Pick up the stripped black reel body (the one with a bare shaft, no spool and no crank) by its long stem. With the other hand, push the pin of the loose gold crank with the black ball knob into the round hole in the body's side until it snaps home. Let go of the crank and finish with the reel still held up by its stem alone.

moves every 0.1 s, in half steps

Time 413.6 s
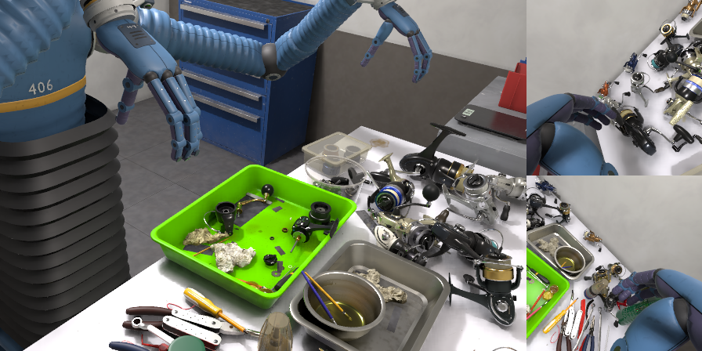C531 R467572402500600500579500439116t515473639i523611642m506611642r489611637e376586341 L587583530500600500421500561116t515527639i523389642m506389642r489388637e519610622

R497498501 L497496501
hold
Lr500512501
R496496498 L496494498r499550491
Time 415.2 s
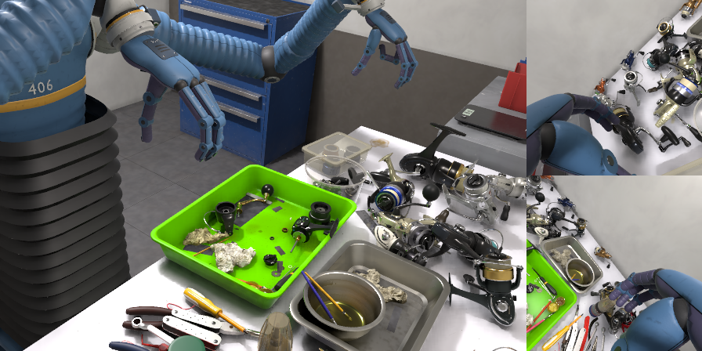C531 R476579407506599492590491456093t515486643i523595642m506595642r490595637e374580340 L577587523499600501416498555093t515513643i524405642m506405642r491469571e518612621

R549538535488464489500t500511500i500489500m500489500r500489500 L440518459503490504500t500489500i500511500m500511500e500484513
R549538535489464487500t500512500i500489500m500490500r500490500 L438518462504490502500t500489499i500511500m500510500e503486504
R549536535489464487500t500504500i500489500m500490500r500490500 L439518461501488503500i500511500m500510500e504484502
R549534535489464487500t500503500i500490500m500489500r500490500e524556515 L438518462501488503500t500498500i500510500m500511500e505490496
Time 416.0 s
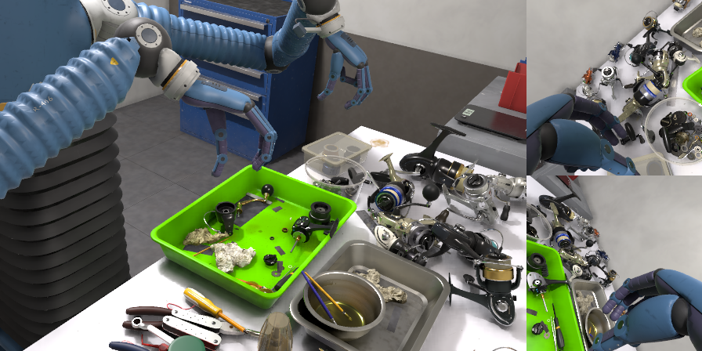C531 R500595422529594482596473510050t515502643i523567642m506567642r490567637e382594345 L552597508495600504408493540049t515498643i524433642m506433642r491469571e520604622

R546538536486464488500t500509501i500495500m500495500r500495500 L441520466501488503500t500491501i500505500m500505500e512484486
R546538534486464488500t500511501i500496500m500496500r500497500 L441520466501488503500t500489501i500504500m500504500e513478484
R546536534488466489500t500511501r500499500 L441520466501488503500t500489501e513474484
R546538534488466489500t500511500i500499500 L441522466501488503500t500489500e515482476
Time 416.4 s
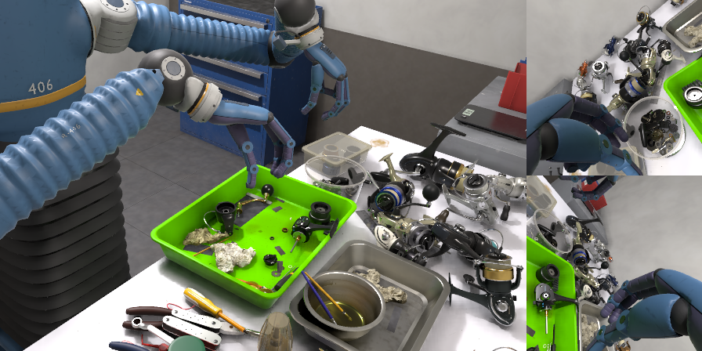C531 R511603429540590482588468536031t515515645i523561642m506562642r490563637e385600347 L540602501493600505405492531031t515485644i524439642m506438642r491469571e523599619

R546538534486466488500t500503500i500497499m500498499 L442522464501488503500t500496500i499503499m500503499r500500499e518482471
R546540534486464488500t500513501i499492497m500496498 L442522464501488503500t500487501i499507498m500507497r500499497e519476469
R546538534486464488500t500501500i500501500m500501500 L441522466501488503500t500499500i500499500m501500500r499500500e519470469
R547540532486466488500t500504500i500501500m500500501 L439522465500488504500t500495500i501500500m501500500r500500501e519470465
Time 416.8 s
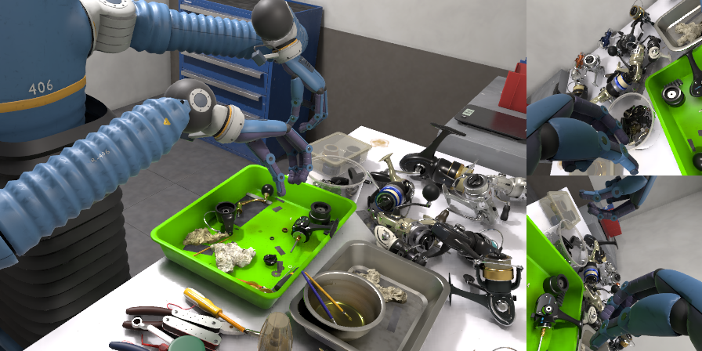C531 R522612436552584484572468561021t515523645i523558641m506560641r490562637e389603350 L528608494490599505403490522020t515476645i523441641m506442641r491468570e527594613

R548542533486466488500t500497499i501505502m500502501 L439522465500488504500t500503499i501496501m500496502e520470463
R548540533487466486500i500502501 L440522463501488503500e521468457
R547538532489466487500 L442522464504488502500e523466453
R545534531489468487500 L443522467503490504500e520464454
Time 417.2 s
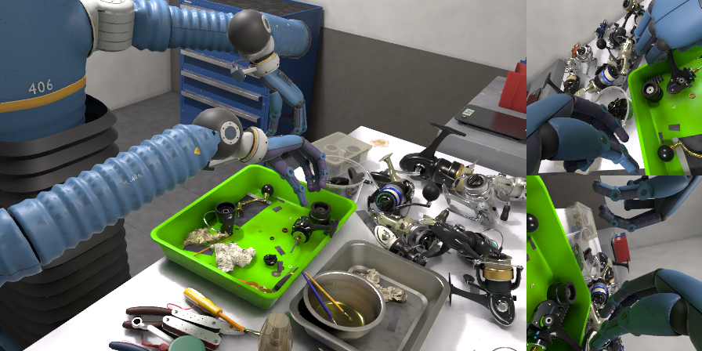C531 R533621443562578490552469580024t515522644i523561642m506561642r490562637e395603353 L516613486488599505402487513023t515477644i524439642m506439642r491468570e531586604

R539526525492474489500 L452518474501492503500e515470460
R527518517495482493500 L468512483502494501500e511482472
R513506509497490496500 L481502490502496501500e507492479
Le503498490
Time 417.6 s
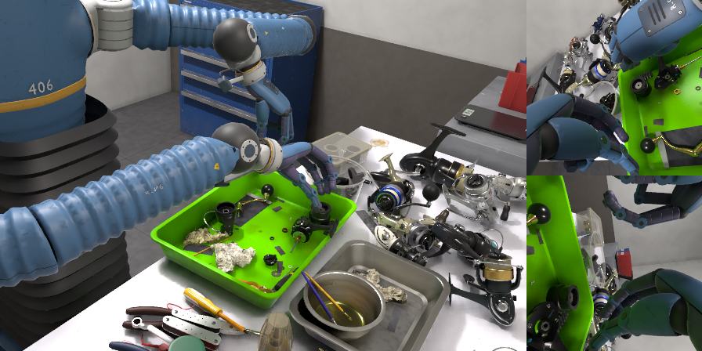C531 R539624447566575494541470586024t515522644i523561642m506561642r490562637e399601355 L510616483487599506401486509023t515477644i524439642m506439642r491468570e534581597

hold
hold
hold
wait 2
R495494502 L496496500
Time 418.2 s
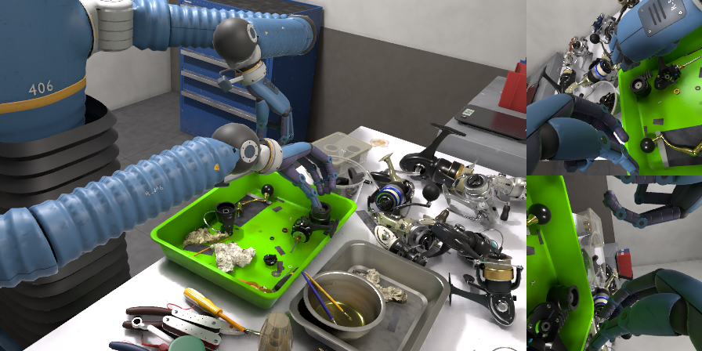C531 R539624447566575494541470586024t515522644i523561642m506561642r490562637e399601355 L510616483487599506401486509023t515477644i524439642m506439642r491468570e534581597

L494494499
hold
hold
hold
R498508495
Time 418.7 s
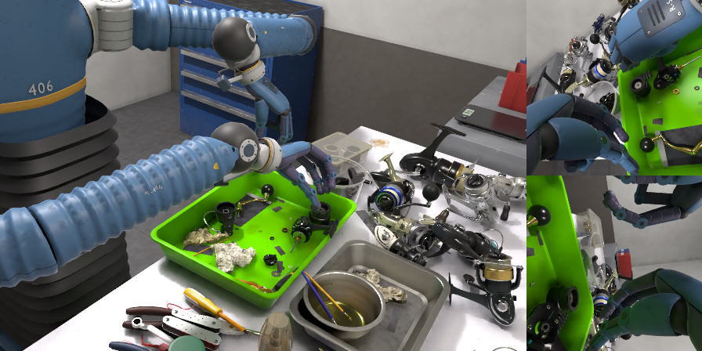C531 R538624447566575494541470586024t515522644i523561642m506561642r490562637e399601355 L509616483487599505401486509023t515477644i524439642m506439642r491468570e534581597

R498522487498498499500
R500542479
R500554475
R499552477501500498500
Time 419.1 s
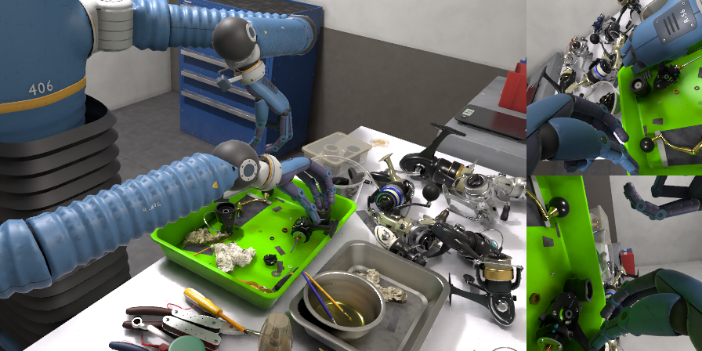C531 R539631444566574494540471587024t515522644i523561642m506561642r490562637e397605354 L509616483487599505401486509023t515477644i524439642m506439642r491468570e534581597

R501538482
R499522488
R499510493
R497502496
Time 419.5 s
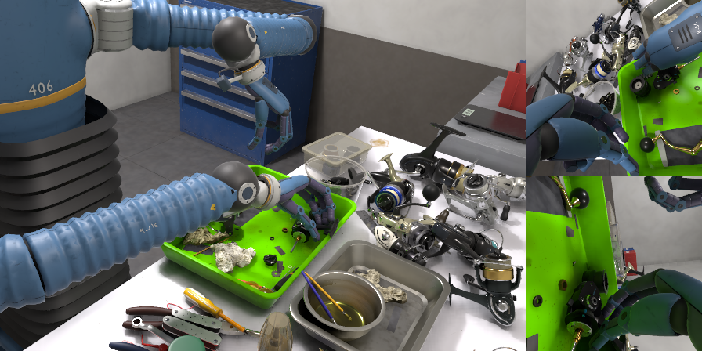C531 R539639441567574495540470587024t515522644i523561642m506561642r490562637e395608354 L509616483487599505401486509023t515477644i524439642m506439642r491468570e534581597

hold
hold
Rt500502500i500498500m500498500r500498500
Rt500505500i500495500m500495500r500495500
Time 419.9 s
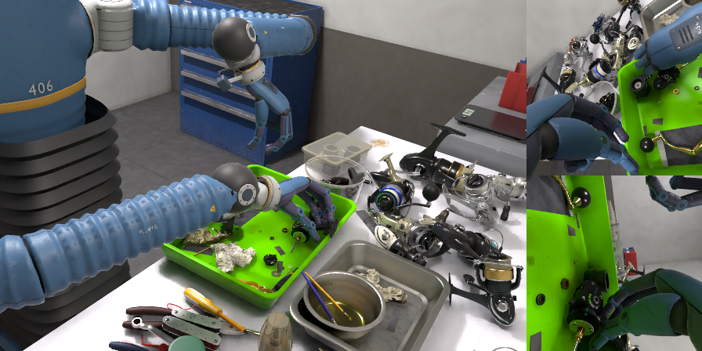C531 R539639440567574495540470587022t515523644i523560642m506560642r490561637e395608354 L509616483487599506401486509023t515477644i524439642m506439642r491468570e534581597

Ri500495500r500495500
Rt500505500i500494500m500495500r500495500
Rt500499500i500499499m500495500r500495500
Rt500499500i500500499m500495500r500495500
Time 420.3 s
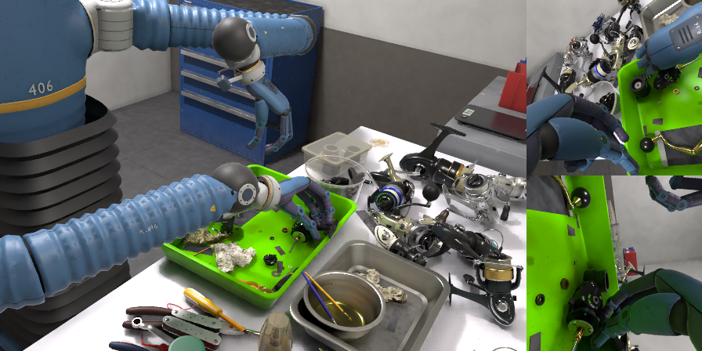C531 R539639440567574495540470587016t515525644i523558643m506554642r490554638e395608354 L509616483487599506401486509023t515477644i524439642m506439642r491468570e534581597

Rm500498500r500495500
Rt500511500i499493498m500499499r500496500
Rt501521499i498487496m500497498
Rt502529497i498484494m500494496
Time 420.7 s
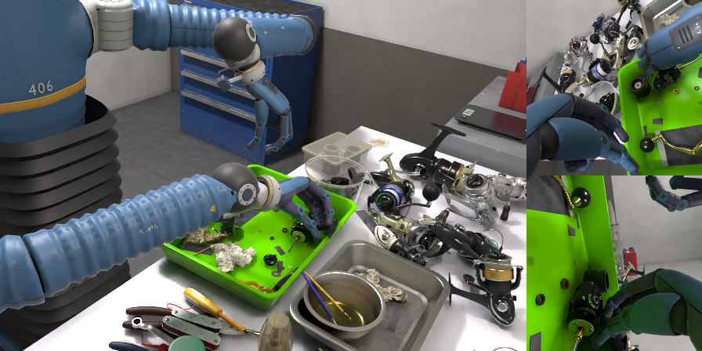C531 R539639440567574495540470587012t515528644i523557643m506554642r490551638e395608354 L509616483487599506401486509023t515477644i524439642m506439642r491468570e534581597

Rr500495498
Ri497483493m499492496
Rm499491496r500494497
hold
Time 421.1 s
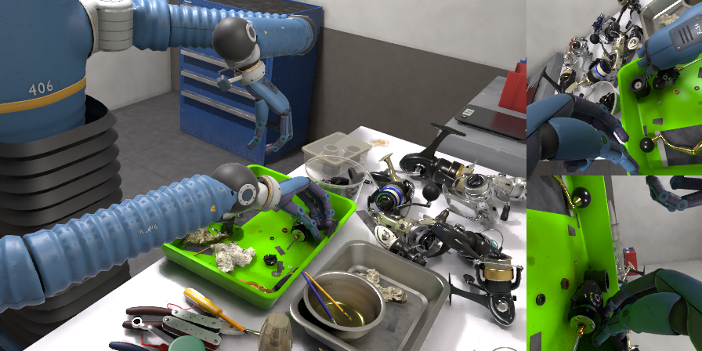C531 R539639440567574495540470587011t515529644i523557643m505553642r489550637e395608354 L509616483487599505401486509023t515477644i524439642m506439642r491468570e534581597

hold
R497486501 L493506492498500499500e501490498
R495472502 L486518484e504480488
R493452501 L477534472497500496500e509474475
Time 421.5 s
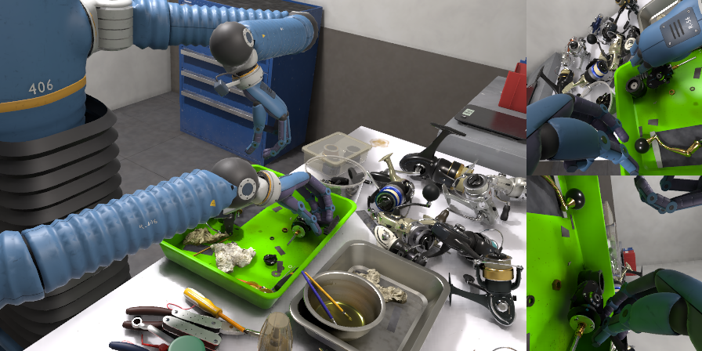C531 R539636441567574495540470587011t515529644i523557643m505553642r489549637e395606354 L508619481487599505401487509023t515477644i524439642m506439642r491468570e534578596

R492440498 L469552461496500495500e511492458
R498430490 L466558454494502494500e511516449
R501434485 L467556455496502495500e510532447
R501452485 L475544466497500496500e509530457
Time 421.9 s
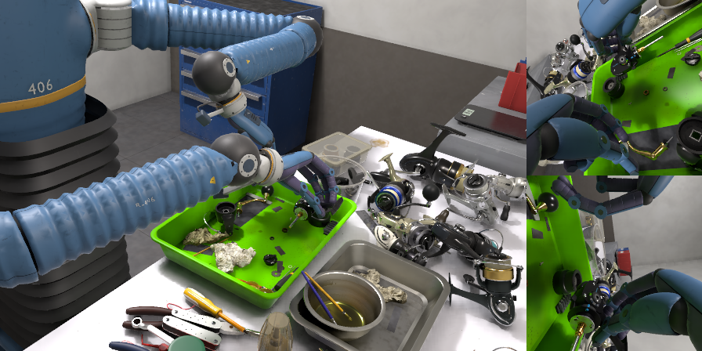C531 R539623438567574495540470587011t515529644i523557643m505553642r489549637e395599352 L502631471490600502401490511023t515477644i524439642m506439642r491468570e537580585

R501464489 L483526477496500498500
R498482495 L490510490
R498488499
L496496500
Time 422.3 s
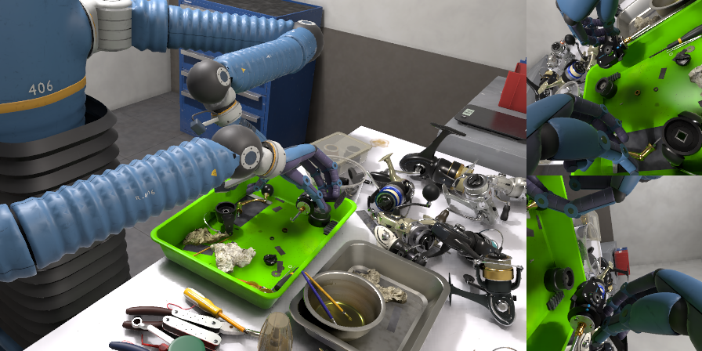C531 R539620437567574495540470587011t515529644i523557643m505553642r489549637e395596351 L500634469491600500401491511023t515477644i524439642m506439642r491468570e537582582

Rt500525497m500493497r501497499
L498498499
L497504496
L496516491501500498500
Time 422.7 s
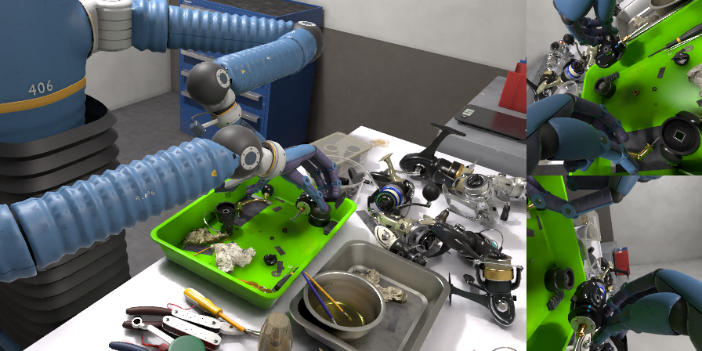C531 R540620437567574495540470587011t514529644i523557643m506553642r490550638e395596351 L500635469491600500401491511023t515477644i524439642m506439642r491468570e537582581

R496496498 L496530486
R496496498 L494540486
L494538490
L496526495
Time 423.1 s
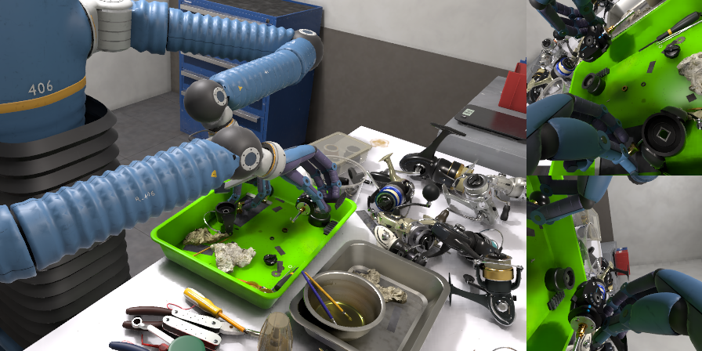C531 R540621437567574495540470587011t514529644i523557643m506553642r490550638e395596351 L500644466491600501401491511023t515477644i524439642m506439642r491468570e537587578

L498514499
L497508501e497504496
Le499498497
L498498499
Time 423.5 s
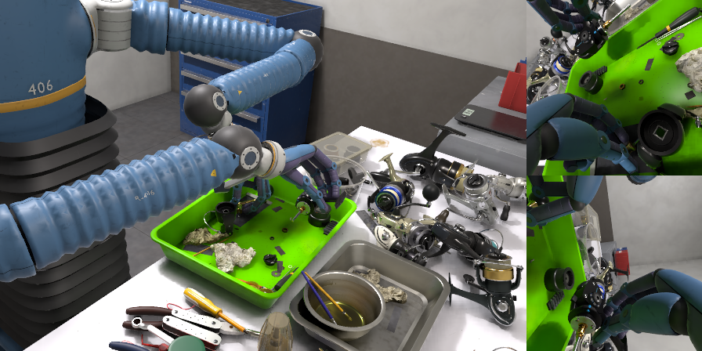C531 R539620437567574495540470587011t514529644i523557643m506553642r490550638e395596351 L500645466492600501401492511023t515477644i524439642m506439642r491468570e537588578

R497496501
Rt502525497m500492496r500495498 Li499499501
Lt500496500i500502501m500503500
Lt500495500i500504501m500505500
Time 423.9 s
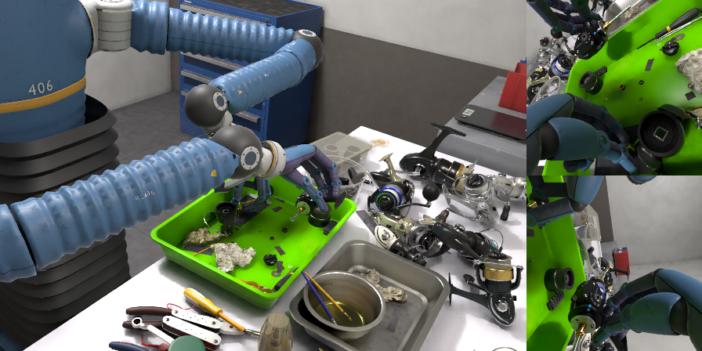C531 R539620437567574495540470587011t515529644i523557643m506553642r489550638e395596351 L500645466492600501401492511019t515475644i524441642m506441642r491468570e537588578

Lt500495500i500505500m500505500
Lt500495500i500505500m500505500
Li500505500m500505500
Lt500501500i500500499m500505500
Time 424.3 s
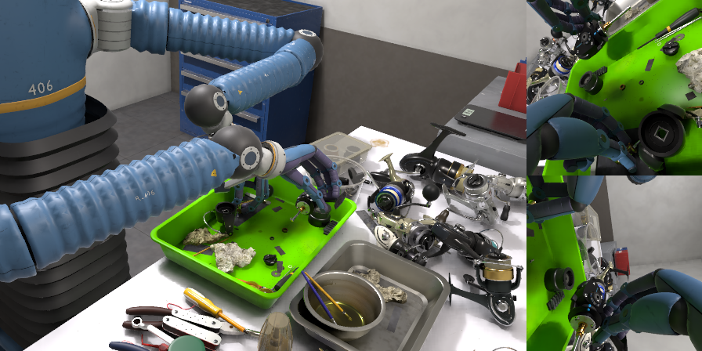C531 R539620437567574495540470587011t515529644i523557643m506553642r489550638e395596351 L500645466492600501401492511011t515473644i524446643m506447643r491468570e537588578

Lt500495500i499503499m500503499
Lt501483499i498507497m500506496r500500497
Lt501474498i498511496m500509494r500500496
Lt501477498m499508495
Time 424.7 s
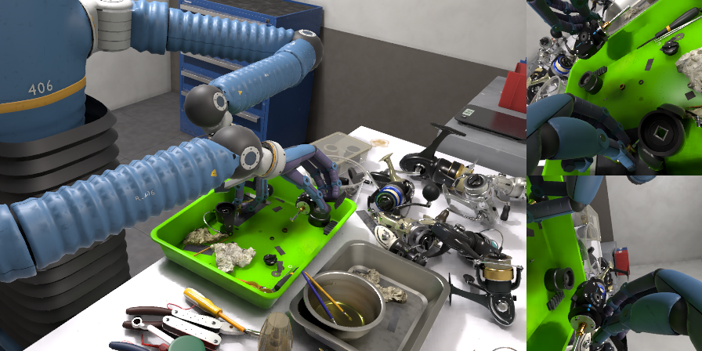C531 R539620437567574495540470587011t515529644i523557643m506553642r489550638e395596351 L500645466492600501401492511008t514470644i524446642m507448641r491468567e537588578

Lt502477498i498511496m499509496r500499496
Lt502474497i498512495m499510495
Lt502473497i498513495m500511495r500499496
Lr500499497
